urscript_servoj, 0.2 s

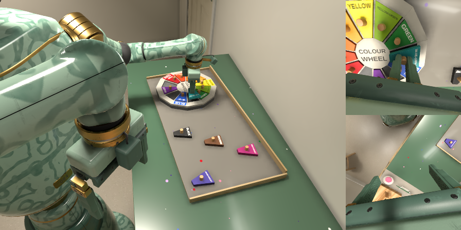R joints 126 17 -97 99 -96 106 -134, 411 -28 378, 0 0 -100, 0 100 0, 110. L joints -24 45 48 96 96 -125 -132, 217 628 76, -1 0 -100, 51 -86 0, 11. Torso joints 341. Base. Camera 616 -193 749, -39 63 -67, 86 51 -1
servoj([2.1960, 0.3022, -1.7005, 1.7331, -1.6761, 1.8446, -2.3381]) # right
rq_move(0) # right
servoj([-0.4177, 0.7848, 0.8313, 1.6724, 1.6831, -2.1749, -2.3123]) # left
rq_move(229) # left
set_torso([0.341])
set_base([0.000, 0.000, 0.0000])

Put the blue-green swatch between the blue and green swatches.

servoj([-0.4155, 0.7784, 0.8309, 1.6686, 1.6715, -2.1699, -2.3267]) # left
rq_move(254) # left
set_base([0.000, 0.000, -0.0004])
